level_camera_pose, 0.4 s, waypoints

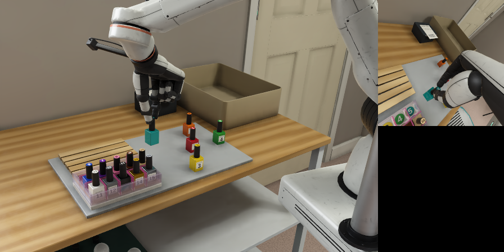R -82 427 968, -1 100 1, 40 0 92, 0, tips 22 52 176, 22 84 178, 9 64 90, -15 61 79, -32 60 72. Camera 593, 2 43 90, 100 -4 0
R479607492499600501540500592000t500500500i500500500m500500500r500500500l500500500

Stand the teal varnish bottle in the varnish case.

R470610481500600500547500589001t501509497i502491497l501499500
